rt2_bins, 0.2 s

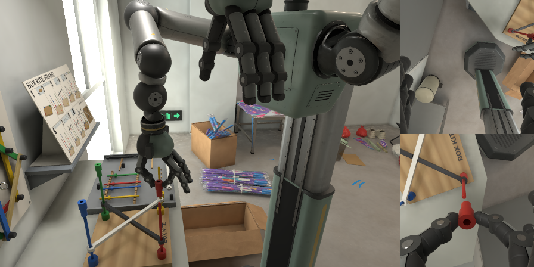R 473 8 290, -4 1 -100, -83 56 4, 14, tips 0 -17 144, 23 78 145, 0 14 146, -23 78 145. L 440 261 603, 0 0 -100, 0 -100 0, 126, tips 0 76 145, 23 -74 147, 0 -74 147, -23 -74 147. Base. Camera 658 570 670, -44 -81 -38, -88 47 2

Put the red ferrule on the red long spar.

0 127 127 128 128 128 128 255 128 128 128 128 128 128 128 128 128 128 128 128 128 128 128 128 128 128 0 128 128 128 128 128 128 128 128 128 128 128 128 128 128 128
